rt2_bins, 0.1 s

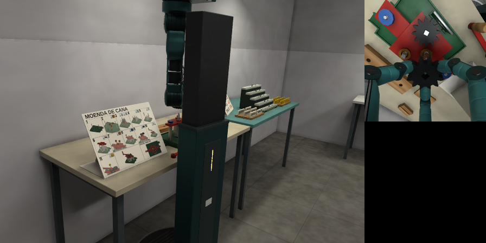R 273 -242 223, 0 0 -100, -36 93 0, 41, tips 0 -29 150, 25 14 151, -25 15 151. Base. Camera -840 933 576, 65 -71 -27, -73 -68 4

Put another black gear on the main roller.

0 128 128 122 128 128 127 210 128 128 128 128 128 128 128 128 128 128 128 128
